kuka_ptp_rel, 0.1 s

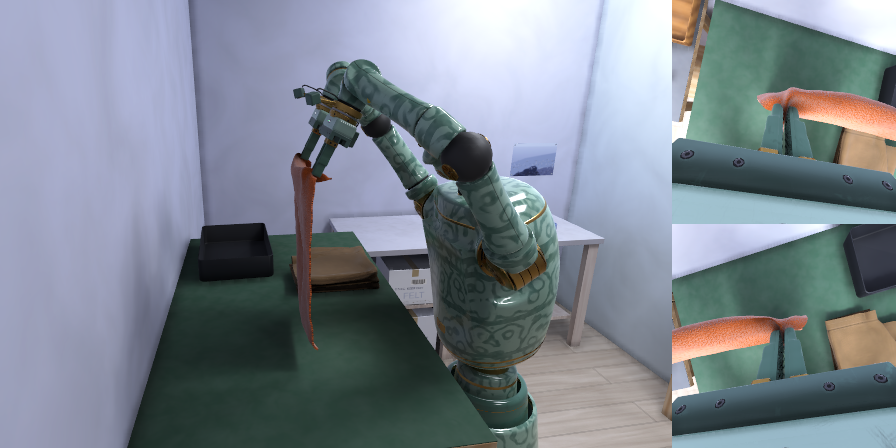R joints 160 18 -101 73 -105 120 -166, 532 -103 471, 45 -1 -90, -3 -100 -1, 4. L joints 160 19 -102 73 -104 119 -166, 532 107 471, 45 1 -89, 3 -100 0, 5. Torso joints 207. Base. Camera 685 1132 677, -18 -94 -30, -98 18 1

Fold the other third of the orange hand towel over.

R: GRIP(4.0)
L: GRIP(5.0)
